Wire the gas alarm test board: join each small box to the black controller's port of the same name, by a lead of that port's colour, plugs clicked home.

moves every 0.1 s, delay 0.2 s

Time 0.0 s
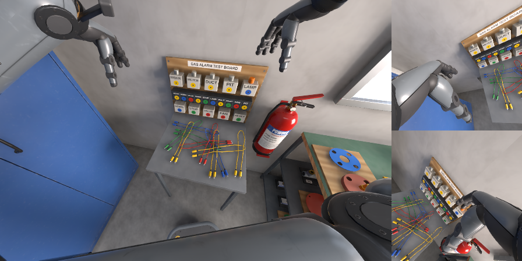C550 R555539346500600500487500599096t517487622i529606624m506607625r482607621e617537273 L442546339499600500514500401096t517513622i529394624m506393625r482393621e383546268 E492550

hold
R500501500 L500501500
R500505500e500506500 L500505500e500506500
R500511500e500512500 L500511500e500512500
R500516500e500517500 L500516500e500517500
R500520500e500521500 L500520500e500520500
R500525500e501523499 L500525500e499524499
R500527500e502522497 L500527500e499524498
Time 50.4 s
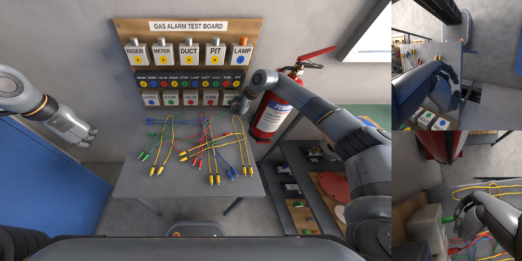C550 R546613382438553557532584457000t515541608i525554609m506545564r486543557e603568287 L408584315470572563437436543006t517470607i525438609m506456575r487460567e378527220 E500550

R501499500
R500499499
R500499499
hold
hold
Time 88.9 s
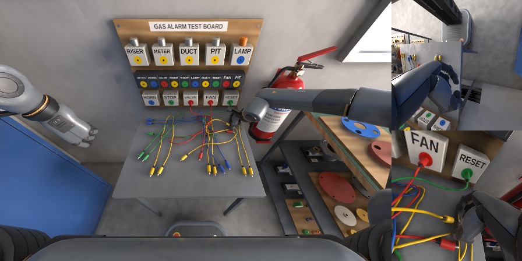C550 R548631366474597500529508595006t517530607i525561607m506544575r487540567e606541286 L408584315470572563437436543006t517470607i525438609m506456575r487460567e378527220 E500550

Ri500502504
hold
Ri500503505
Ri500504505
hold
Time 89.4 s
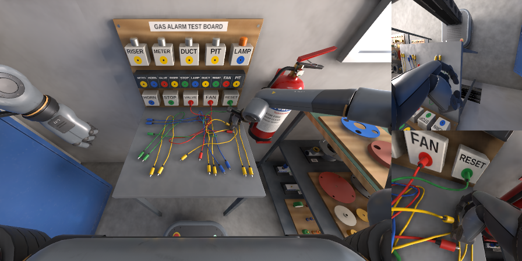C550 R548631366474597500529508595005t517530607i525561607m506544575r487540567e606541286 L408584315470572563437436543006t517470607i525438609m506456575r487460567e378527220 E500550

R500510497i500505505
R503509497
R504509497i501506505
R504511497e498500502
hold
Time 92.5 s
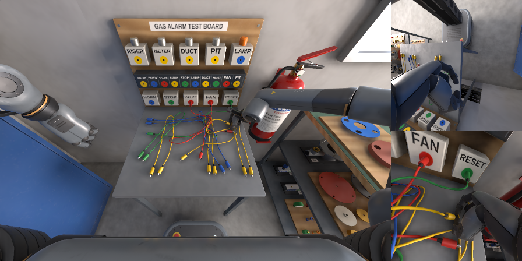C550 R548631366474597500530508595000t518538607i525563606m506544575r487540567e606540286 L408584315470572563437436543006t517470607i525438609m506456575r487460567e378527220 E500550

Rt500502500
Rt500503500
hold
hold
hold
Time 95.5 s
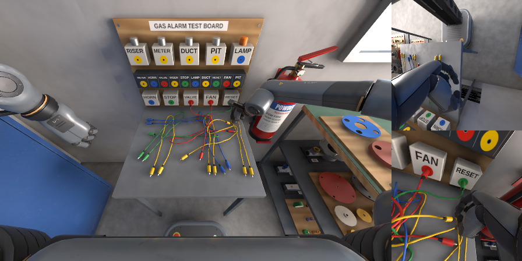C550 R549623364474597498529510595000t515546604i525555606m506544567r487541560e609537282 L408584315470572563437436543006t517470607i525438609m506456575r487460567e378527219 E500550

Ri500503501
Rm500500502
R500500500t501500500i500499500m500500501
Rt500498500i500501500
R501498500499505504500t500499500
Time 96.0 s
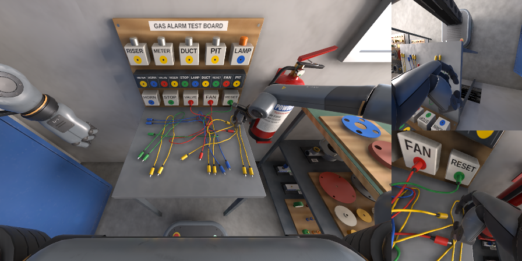C550 R552626364474597498529510595008t517529607i525564609m506544575r487540566e609537282 L408584315470572563437436543006t517470607i525438609m506456575r487460567e378527219 E500550

R501494500497513510500
R502492499495520514500
R503493499494525517500
R502494499493527520500
R502494498492530521500
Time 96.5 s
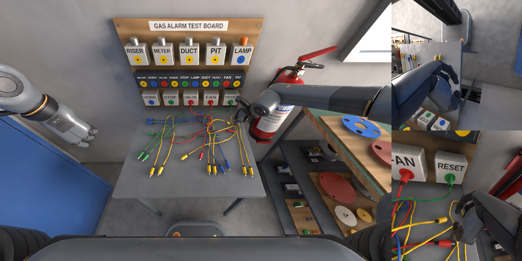C550 R553623364455590502551523583009t517528607i526565609m506544575r487540566e611538279 L408584315470572563437436543006t517470607i525438609m506456575r487460567e378527219 E500550

R502494498491531521500
R501495497490532521500e504499494
R501495497490532520500e503498495
R500495497489532520500e504499494
R500495496488532519500
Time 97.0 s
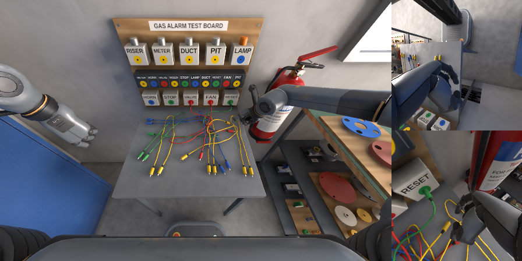C550 R552619364431568524571559538009t517528607i526565609m506544575r487540566e614538276 L408584315470572563437436544006t517470607i525438609m506456575r487460567e378527219 E500550

R499495496488532518500
R498495496488532518500
R498495495487532518500
R497495495486532517500
R496495494485532516500
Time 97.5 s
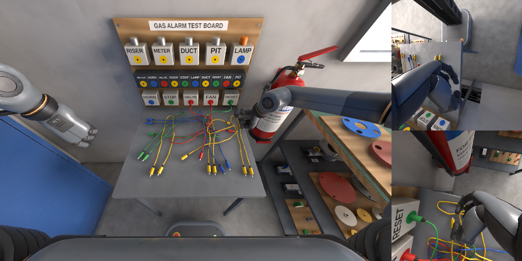C550 R552615363433552554550584481009t517528607i526565609m506544575r487540566e615538274 L408584315470572563437436543006t517470607i525438609m506456575r487460567e378527219 E500550

R495496494484532516500
R495498494484532516500e498496502
R494500494483531515500e498497503
R494501494482531514500
R495502494482530513500
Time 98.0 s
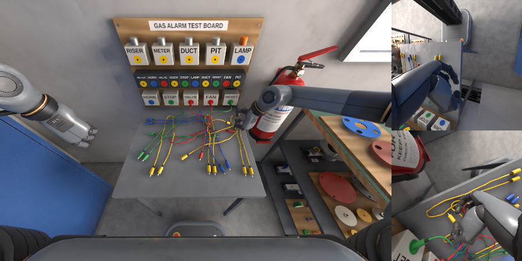C550 R550614360457554573498580440009t517528607i526565609m506544575r487540566e615538274 L408584315470572563437436543006t517470607i525438609m506456575r487460567e378527219 E500550

R495503494482528513500
R496504495483526512500
R497504497485522510500
R497504497488517507500
R496505497491513505500
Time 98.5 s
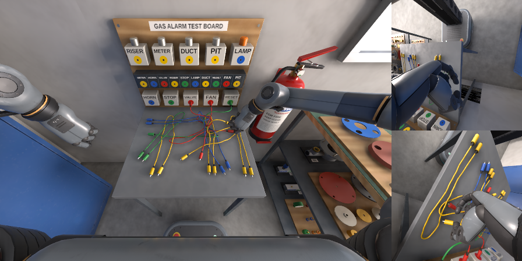C550 R548617357480570568448552432009t517528607i526565609m506544575r487540566e614540276 L408584315470572563437436544006t517470607i525438609m506456575r487460567e378527219 E500550

R493507501495508503500
R488510508
R488509510
R490507508
R494504505
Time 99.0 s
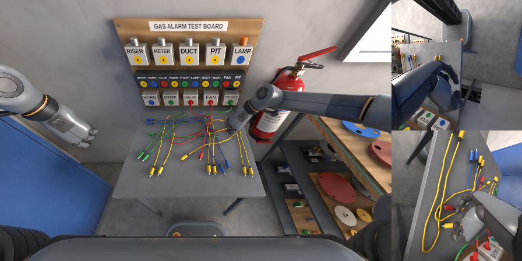C550 R544621359485575564437543435009t517528607i526565609m506544575r487540566e611543281 L408584315470572563437436544006t517470607i525438609m506456575r487460567e378527219 E500550

hold
hold
R498502505501498501500
R495505511502497501500
R493506511502498501500
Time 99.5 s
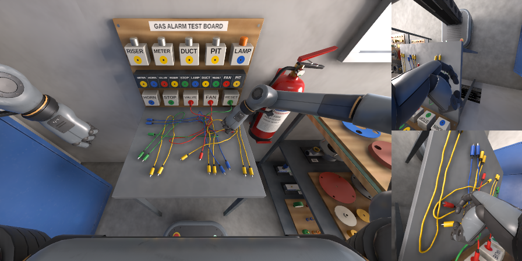C550 R542622361484575564438543435009t517528607i526565609m506544575r487540566e609544283 L408584315470572563437436543006t517470607i525438609m506456575r487460567e378527219 E500550

R492505508
R493504505
R495503504
hold
R499500501
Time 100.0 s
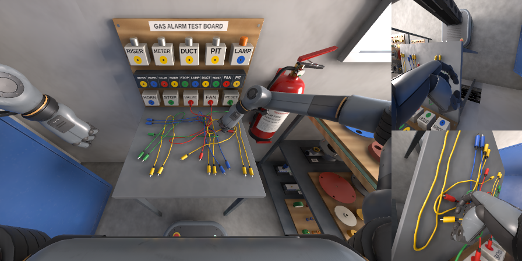C550 R538625366482574565438543434009t517528607i526565609m506544575r487540566e606547287 L408584315470572563437436543006t517470607i525438609m506456575r487460567e378527219 E500550

hold
hold
hold
hold
R499500502
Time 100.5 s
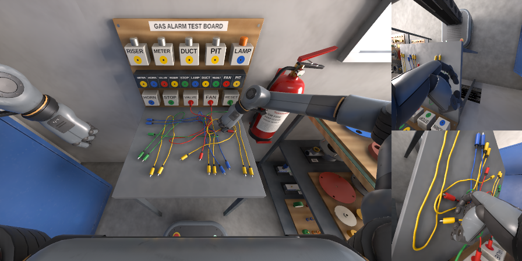C550 R538625366482574565438543434009t517528607i526565609m506544575r487540566e606547287 L408584315470572563437436543006t517470607i525438609m506456575r487460567e378527219 E500550

R499500503t501502500i500497500
Rt501504500i500495500
hold
Ri500495500
R500500500t500502500i500495500
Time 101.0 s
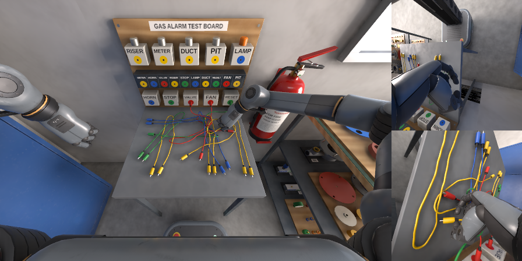C550 R538625367482574565438543434005t518531607i525561609m506544575r487540566e605548287 L408584315470572563437436544006t517470607i525438609m506456575r487460567e378527219 E500550

Ri500495500
Rt500502500i500495500
Rt500503500i500495500
Rt500502499i500497498
Rt501505498i500495497m500500498r500500498
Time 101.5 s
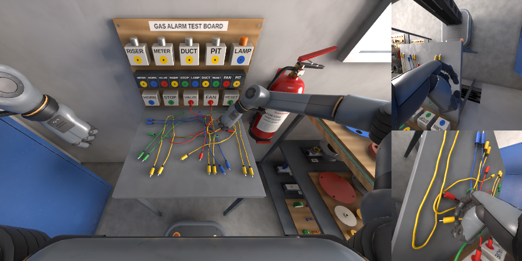C550 R538625367482574565438543434000t517533608i525555610m506544575r487540567e605548287 L408584315470572563437436543006t517470607i525438609m506456575r487460567e378527219 E500550

Rt500504499m500500497
R503498498t500504499i500497499r500500497
R505496495t500502500m500500497
R504497496t500502500i500498500r500501498
Rt500503499i500497499
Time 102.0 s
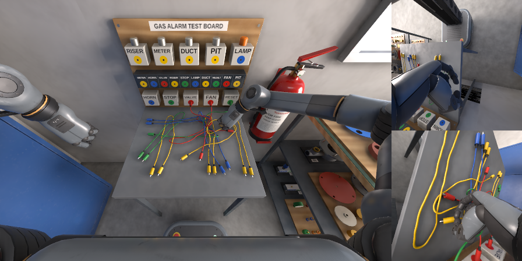C550 R539624366482574565438543434000t518537606i524550607m506544572r487540564e606547286 L408584315470572563437436544006t517470607i525438609m506456575r487460567e378527219 E500550

Rt501504499i500496499m500500499r500501499
Rt501505498i500496498m500500499r500500499
Ri500496498m500500498r500500498
Rt500501500i500499500m500500497r500500497
Ri500500501
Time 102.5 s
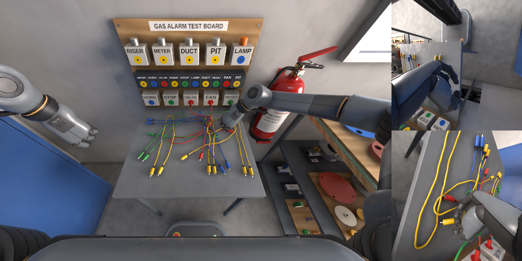C550 R539624365482574565438543434000t517539607i524549608m506544569r487541562e606547286 L408584315470572563437436544006t517470607i525438609m506456575r487460567e378527219 E500550

Rt500497500i501505501m500500501r500500501
Rt500492501i501512501m500500505r500499505
Rt500491500i501514500m500500507r500499506
Rr500499505
Rt500496500m500500503
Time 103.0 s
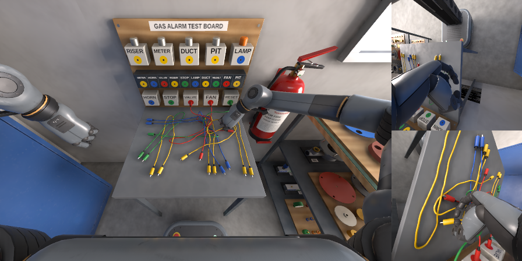C550 R539624365482574565438543434003t517532607i525559609m506544572r487540564e606547286 L408584315470572563437436544006t517470607i525438609m506456575r487460567e378527219 E500550

hold
hold
R499500501501499499500
R498502504504497496500
R496503506506496495500
R495503506504497497500
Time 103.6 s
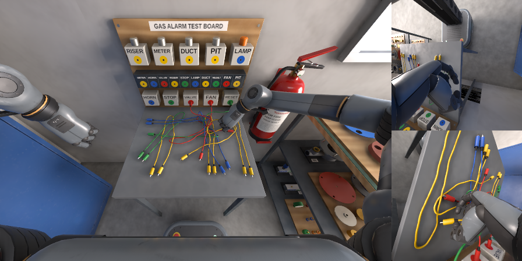C550 R539624366482573566440545434009t517528607i526564609m506544575r487540566e606546287 L408584315470572563437436543006t517470607i525438609m506456575r487460567e378527219 E500550

R496503504
R498502502
hold
Ri500501501
hold
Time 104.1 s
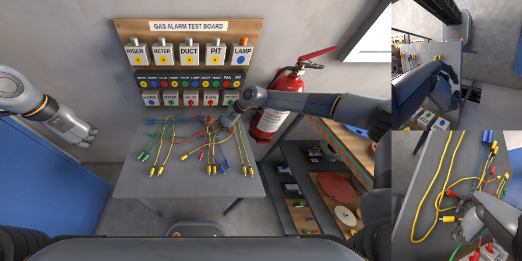C550 R537625368483570569444551434009t517528607i526564608m506544575r487540566e604547289 L408584315470572563437436543006t517470607i525438609m506456575r487460567e378527219 E500550

hold
R500501500501497503500
R500501500502493507500
R501501500503491510500
R501500500503491510500i500502501
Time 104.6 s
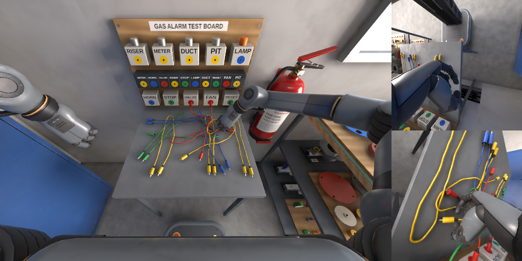C550 R537625368476569569445549432009t517528607i525564609m506544575r487540566e605549287 L408584315470572563437436543006t517470607i525438609m506456575r487460567e378527219 E500550

R501500500503492510500
R501500500503492509500
R501500500502495506500
hold
hold
